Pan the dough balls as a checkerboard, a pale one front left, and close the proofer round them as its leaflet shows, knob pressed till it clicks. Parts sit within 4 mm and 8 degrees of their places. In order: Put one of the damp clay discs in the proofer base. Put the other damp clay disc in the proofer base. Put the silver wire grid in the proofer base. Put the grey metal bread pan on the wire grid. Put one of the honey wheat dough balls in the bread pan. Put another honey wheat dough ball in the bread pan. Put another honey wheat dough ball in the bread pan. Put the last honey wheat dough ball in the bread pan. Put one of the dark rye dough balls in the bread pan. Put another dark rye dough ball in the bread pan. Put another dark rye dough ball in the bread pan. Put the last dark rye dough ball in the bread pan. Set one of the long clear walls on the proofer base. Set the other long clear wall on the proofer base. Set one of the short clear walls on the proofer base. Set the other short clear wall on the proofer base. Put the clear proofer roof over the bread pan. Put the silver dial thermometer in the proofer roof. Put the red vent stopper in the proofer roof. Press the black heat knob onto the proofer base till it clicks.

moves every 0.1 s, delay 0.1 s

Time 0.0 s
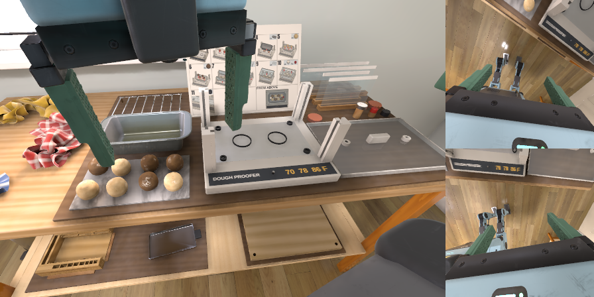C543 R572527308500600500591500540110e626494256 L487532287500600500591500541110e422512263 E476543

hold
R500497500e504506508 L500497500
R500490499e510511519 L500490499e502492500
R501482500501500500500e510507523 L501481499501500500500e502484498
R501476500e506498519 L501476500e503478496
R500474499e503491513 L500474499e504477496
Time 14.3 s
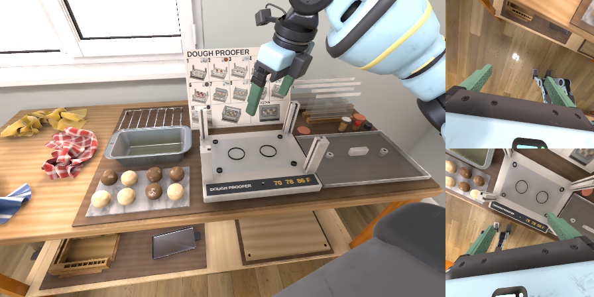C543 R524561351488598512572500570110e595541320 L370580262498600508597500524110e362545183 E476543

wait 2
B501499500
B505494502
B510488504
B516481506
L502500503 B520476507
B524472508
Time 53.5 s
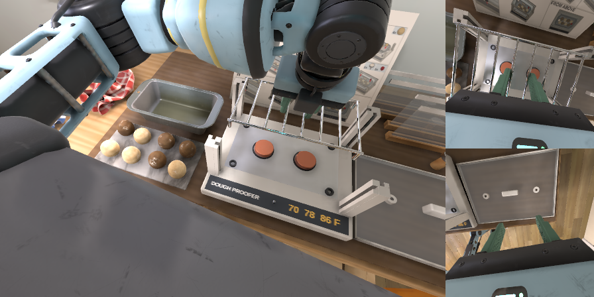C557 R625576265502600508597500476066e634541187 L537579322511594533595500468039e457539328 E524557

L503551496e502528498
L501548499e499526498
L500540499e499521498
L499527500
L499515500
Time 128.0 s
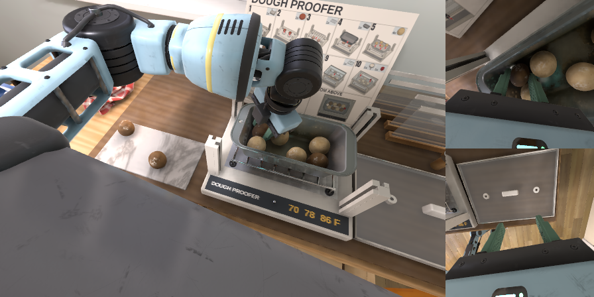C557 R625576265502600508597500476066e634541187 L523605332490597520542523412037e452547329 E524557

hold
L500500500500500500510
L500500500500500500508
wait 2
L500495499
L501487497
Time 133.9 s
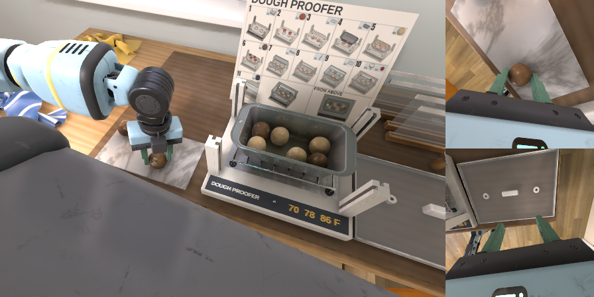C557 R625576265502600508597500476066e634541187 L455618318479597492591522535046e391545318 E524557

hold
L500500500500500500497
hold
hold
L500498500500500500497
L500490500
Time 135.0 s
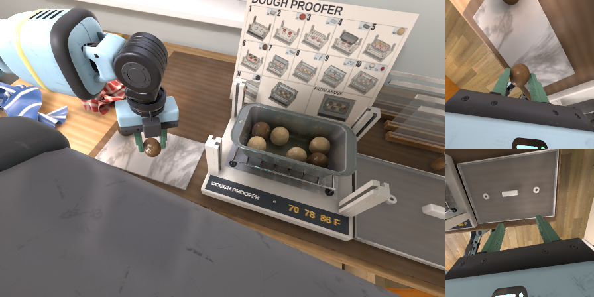C557 R625576265502600508597500476066e634541187 L455603318479598493591522535039e390540317 E524557

L527456501e528476514
L537463501499499500508e535478516
L544471499499499500500
L549478499500498500500
L552486499500498500500
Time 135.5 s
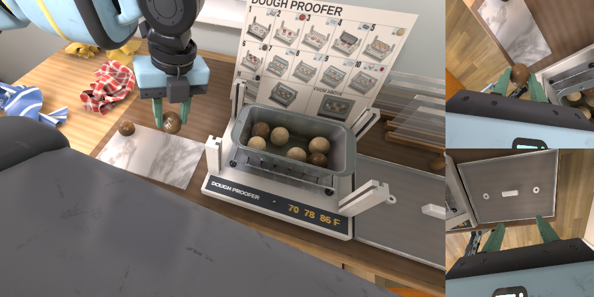C557 R625577265502600508597500476066e634541187 L475579318479597491590523537037e406529324 E524557

L553490500500498500500
L554494500500498499500
L554496500500498499500e552493502
L554499499
L554502499500498500500
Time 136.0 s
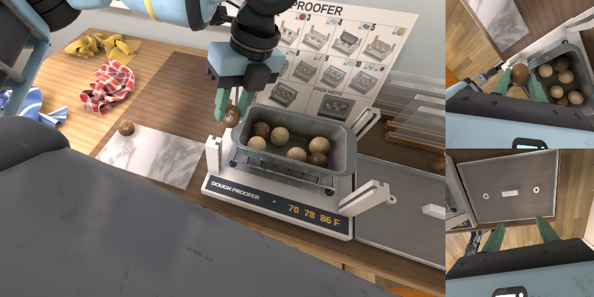C557 R625577265502600508597500476066e634541187 L501575317479597490589523540037e436524329 E524557

L553511500
L548521500501498499500
L535531500
L522536501
L510532501e511514498
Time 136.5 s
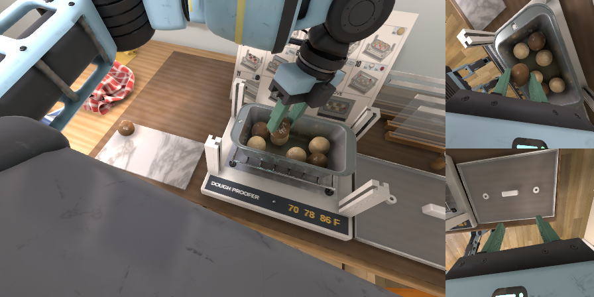C557 R625576265502600508597500476066e634541187 L529585316479597490587523543037e462529326 E524557

L503523501
L501511500
L500504500
hold
hold
hold
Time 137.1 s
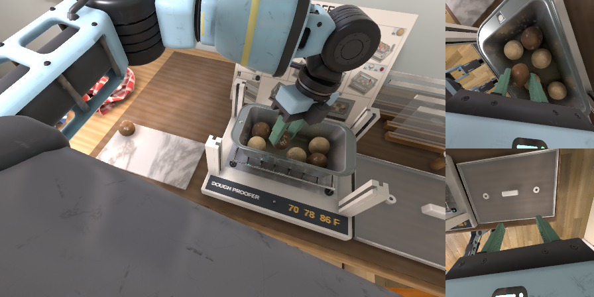C557 R625577265502600508597500476066e634542187 L531593317480597490587523543037e465534325 E524557

L500504499
L500509499
L500514499
L500518499
L500519499
L500517500
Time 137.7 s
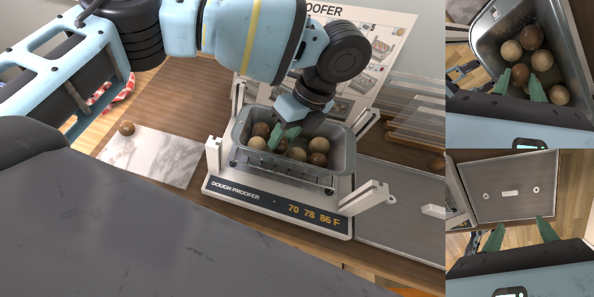C557 R625577265502600508597500476066e634542187 L531599316480597490587523543037e465537325 E524557

L500514500
L500509500
hold
hold
L500500500
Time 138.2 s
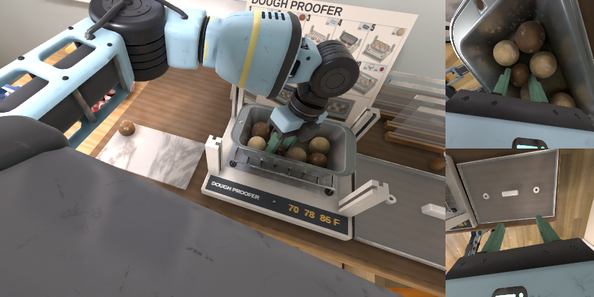C557 R625577265502600508597500476066e634542187 L531605316480597490587523543037e465541325 E524557

hold
L500500500500500500510
L500500500500500500508
hold
hold
L500498500
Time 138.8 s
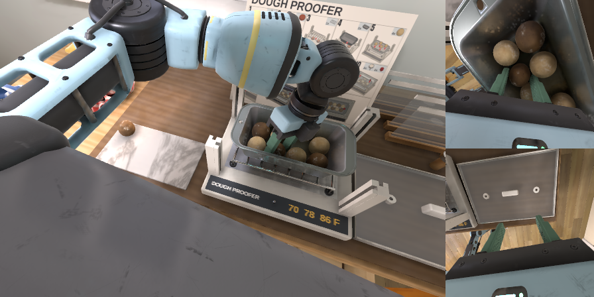C557 R625577265502600508597500476066e634542187 L531605316480597490587523543045e466541325 E524557

L502490501
L503480502
L502466505e500479499
L498457507501501499500
L481463510502501497500
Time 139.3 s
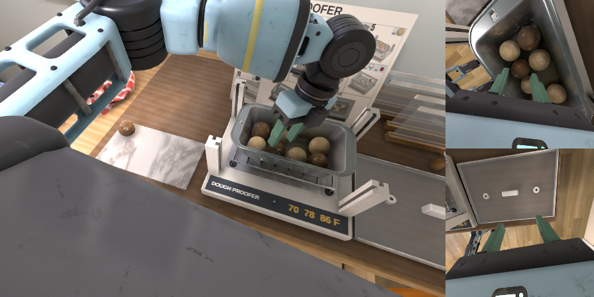C557 R625577265502600508597500476066e634541187 L532594318480598490588522543045e466536325 E524557

L462477512502501495500
L451490513502501495500
L449500512502501495500e440498508
L449506511501501495500e439502504
L449507510502501495500e439505499
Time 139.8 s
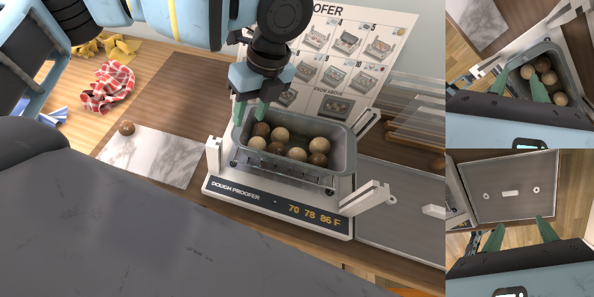C557 R625577265502600508597500476066e634541187 L509586324489599495590512542045e441529330 E524557

L448507511502501495500e438506494
L449507511502501495500e440508489
L448508511502501495500e441510484
L450506511502501495500e443508479
L449507511502501495500e445509474
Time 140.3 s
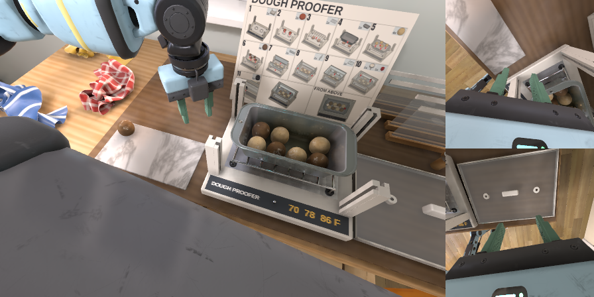C557 R625576265502600508597500476066e634541187 L484589330499600499591501540045e407533325 E524557

L450507510502501495500e446508469
L448508511502501495500
L449507511502501495500
L449507511502501495500
L449507511502501495500
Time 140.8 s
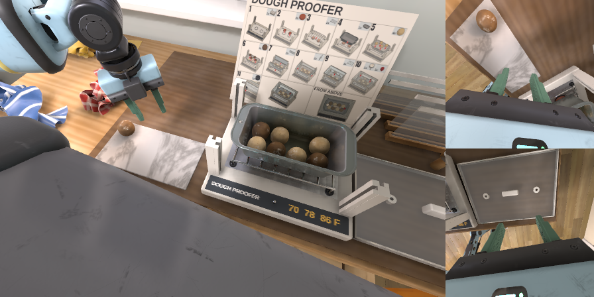C557 R625577265502600508597500476066e634541187 L455593336509600503592490538045e378538307 E524557

L449507511503500495500
L451509511503500495500
L459516510502501496500
L468523509501501497500
L483523507501500498500
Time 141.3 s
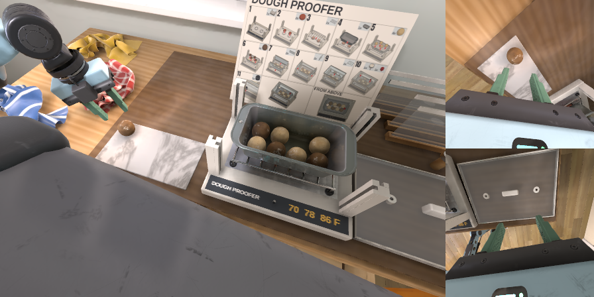C557 R625577265502600508597500476066e634541187 L427600342520598507591479536045e361542285 E524557

L495519503
L500511501
hold
hold
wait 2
L501503501500501500511
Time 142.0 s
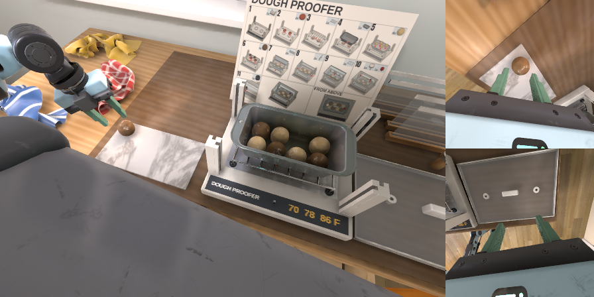C557 R625577265502600508597500476066e634541187 L424607344521598508591478536045e360542283 E524557

L503507501501501500500
L503513502
L504517502
L504518502
L503516502
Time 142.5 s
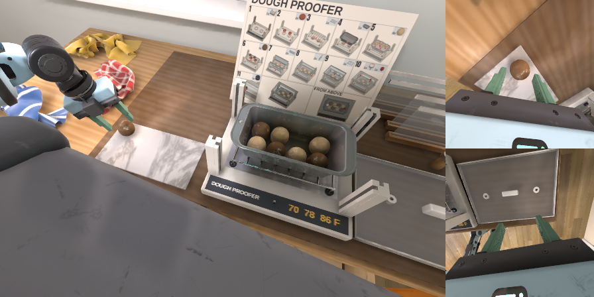C557 R625577265502600508597500476066e634541187 L426613345521597508591478535056e361543285 E524557

L502512501
L502507500
L501503500
hold
hold
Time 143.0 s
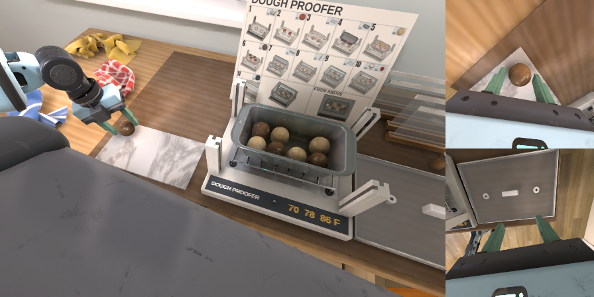C557 R625577265502600508597500476066e634541187 L426618345521597508591478535056e363543288 E524557

L500500500501501500497
L500500500501501500496
L500500500500500500500
L500500500499500500497
hold
L500500500500500500497
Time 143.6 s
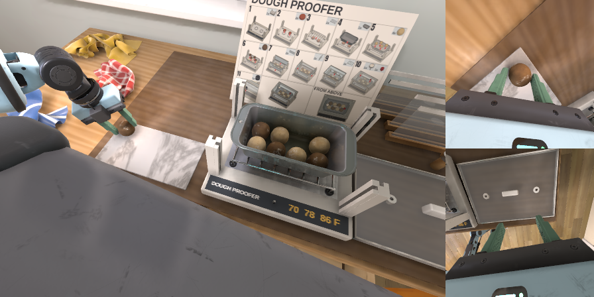C557 R625577265502600508597500476066e634541187 L426618345521597509591477534049e363543287 E524557

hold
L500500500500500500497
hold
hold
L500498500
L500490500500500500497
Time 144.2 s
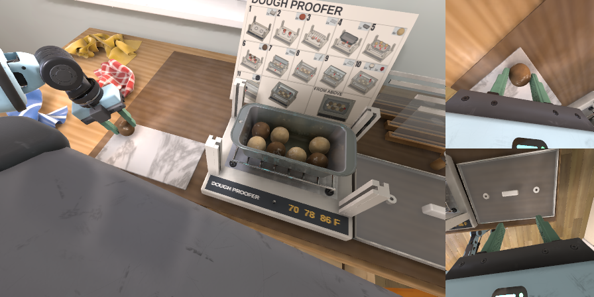C557 R625577265502600508597500476066e634541187 L426618345521597508591478534043e363543287 E524557

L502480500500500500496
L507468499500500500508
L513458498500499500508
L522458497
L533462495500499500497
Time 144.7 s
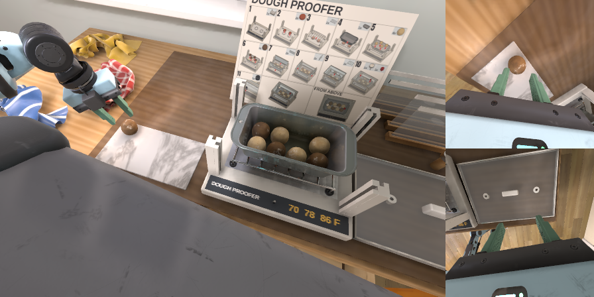C557 R625577265502600508597500476066e634541187 L429604345521597509591477535041e362542287 E524557

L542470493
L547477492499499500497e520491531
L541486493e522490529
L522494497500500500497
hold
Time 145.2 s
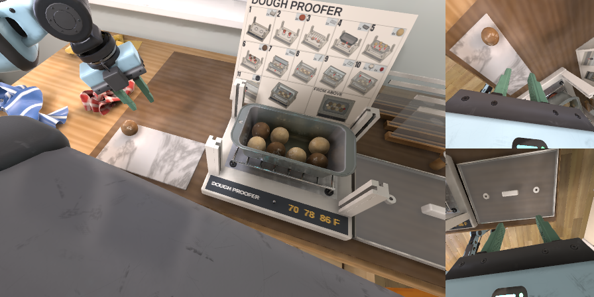C557 R625577265502600508597500476066e634542187 L451589341520597509590478536036e371539300 E524557

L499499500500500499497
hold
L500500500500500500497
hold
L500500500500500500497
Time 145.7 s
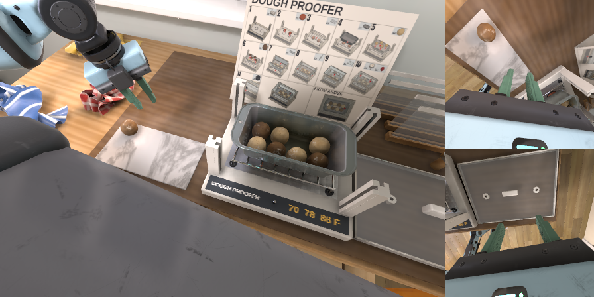C557 R625577265502600508597500476066e634541187 L452589341521597509590478537027e372539301 E524557

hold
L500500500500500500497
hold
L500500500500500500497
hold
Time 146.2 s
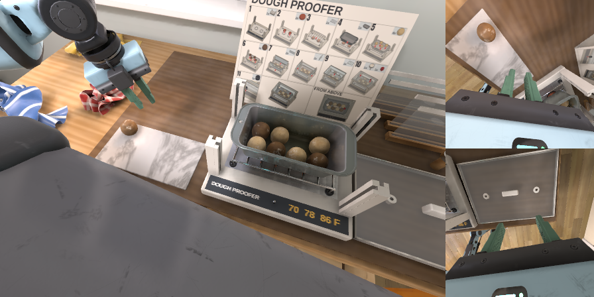C557 R625577265502600508597500476066e634541187 L452589341521597509590478537021e372539301 E524557

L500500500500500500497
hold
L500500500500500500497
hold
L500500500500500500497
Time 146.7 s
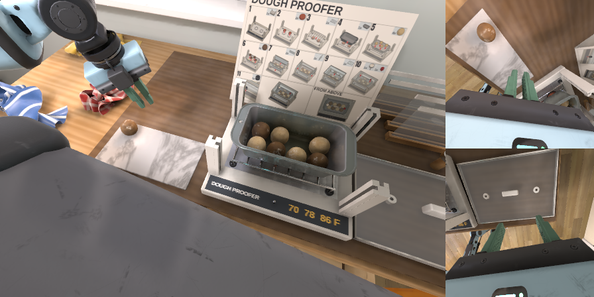C557 R625577265502600508597500476066e634541187 L452589341521597509590478537012e372539301 E524557

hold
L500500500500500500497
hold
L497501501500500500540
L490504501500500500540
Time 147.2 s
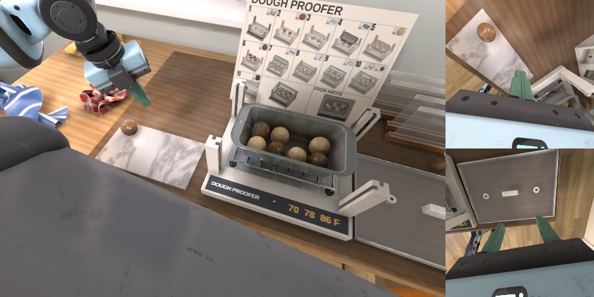C557 R625577265502600508597500476066e634541187 L452589341521597509590478537000e372539301 E524557

L481509502500500500540
L470513504500500500540
L462516505500501500527
L459518505
L462520505
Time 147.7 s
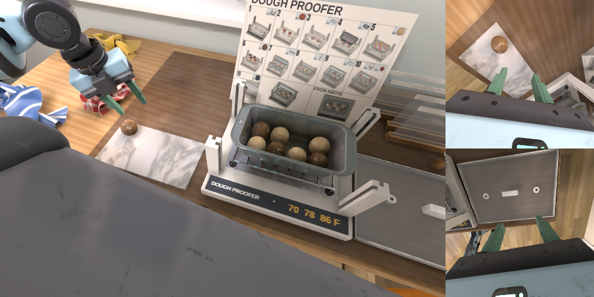C557 R625577265502600508597500476066e634541187 L442593342521597508590478536051e365541292 E524557

L471523504
L481523503
L492518503
L498512502
hold
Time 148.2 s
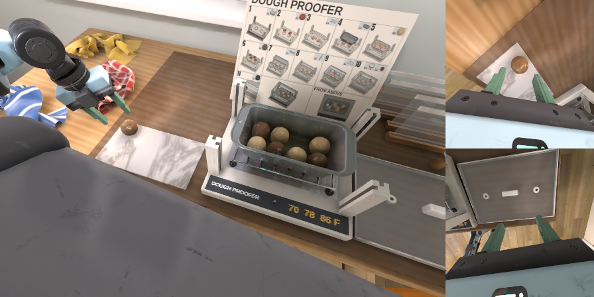C557 R625577265502600508597500476066e634541187 L426605344521597508591478536056e361542285 E524557

hold
hold
hold
hold
L502504500
L503508501500501500500
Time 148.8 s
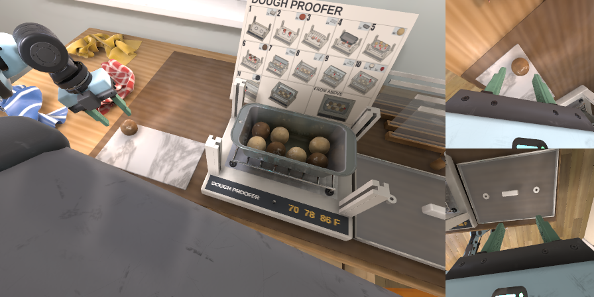C557 R625577265502600508597500476066e634541187 L426607345521597508591478536056e361542285 E524557

L503513501
L504517502
L504518502
L504516501
L503511500
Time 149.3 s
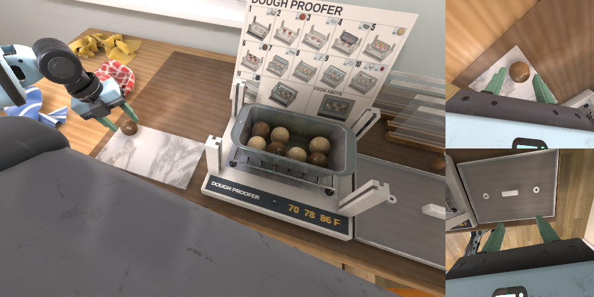C557 R625577265502600508597500476066e634541187 L428615346521598508591478535056e363543288 E524557

L501507501
hold
L500501500
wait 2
L500500500500500500497
L500500500500500500496
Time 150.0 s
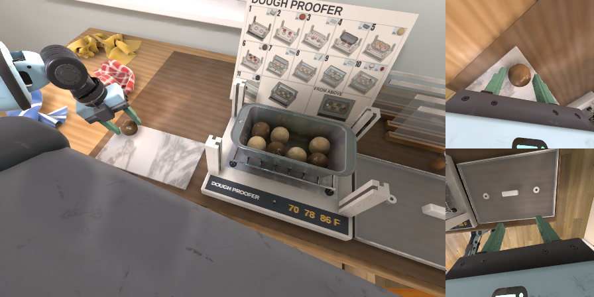C557 R625577265502600508597500476066e634541187 L428618346521597508591478535056e364544289 E524557

hold
L500500500500500500497
hold
L500500500500500500497
hold
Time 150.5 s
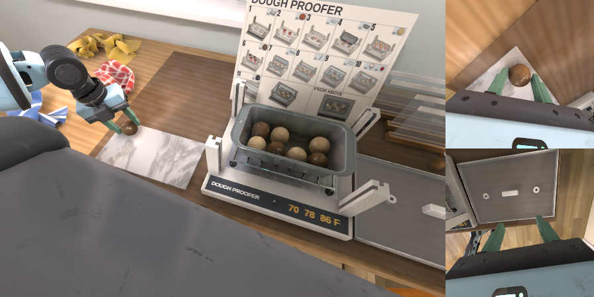C557 R625577265502600508597500476066e634541187 L428618346521597508591478535049e364544289 E524557

L500500500500500500497
hold
hold
L500495500500500500497
L501486500
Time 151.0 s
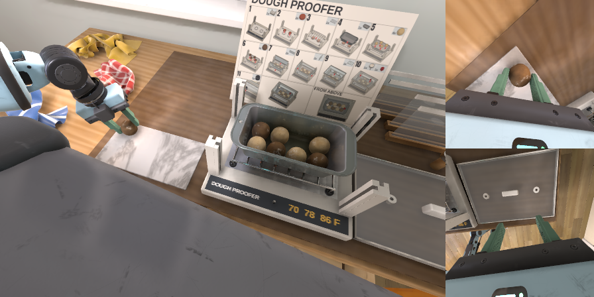C557 R625577265502600508597500476066e634541187 L428618346521598508591478535043e364544289 E524557

L504474499
L509462498500500500497
L517457497
L527459496
L536466494500499500500
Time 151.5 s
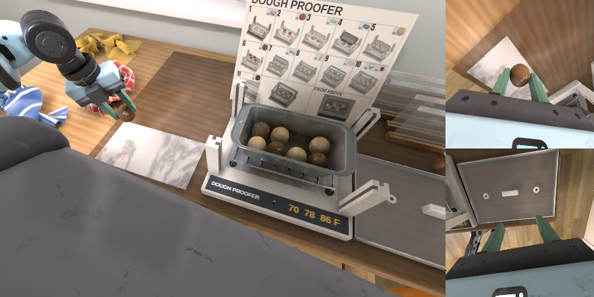C557 R625577265502600508597500476066e634541187 L434600345521597508591478535040e364542289 E524557

L543474493500499500497e517491527
L547481492500499500496
L549486491500499500508
L550492490499499500500
L551493491500499499508e535492532
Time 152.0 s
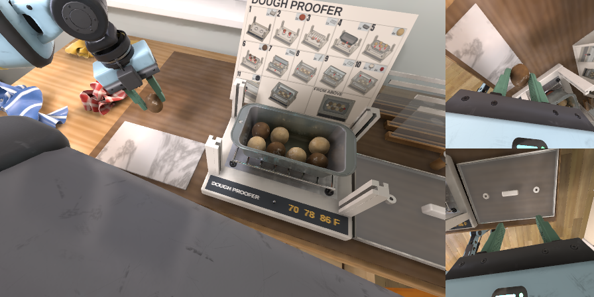C557 R625577265502600508597500476066e634542187 L459588340520598509590478537037e375538304 E524557

L551494491500499499500e538489530
L551494491500499500500
L551494491500499500500
L551495491500499499500
L551495491500499499500
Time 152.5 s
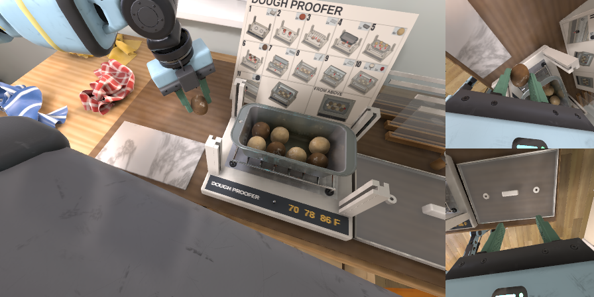C557 R625576265502600508597500476066e634541187 L487585335520598509590478539037e397533321 E524557

L550494491500499500500e548490516
L550494491500499500500
L551494491500498499500
L551495491
L550494491e551494502
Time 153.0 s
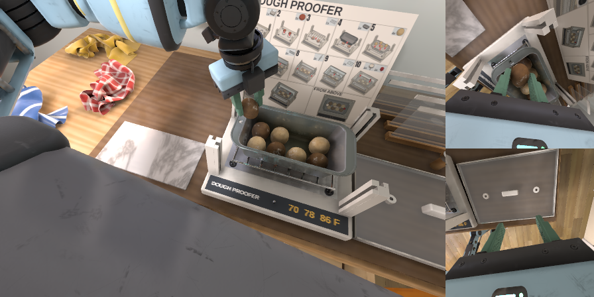C557 R625577265502600508597500476066e634542187 L516582330520598509588478542037e425530329 E524557

L550498491501499500500e550495499
L550503491e550499496
L545512491500499500500e545504494
L534522494500499499500
L520527497
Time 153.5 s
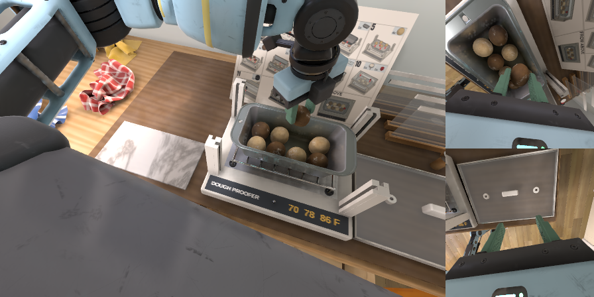C557 R625576265502600508597500476066e634541187 L540583325519598510588478543037e452529328 E524557

L508524499
L502514500
L500506500
hold
hold
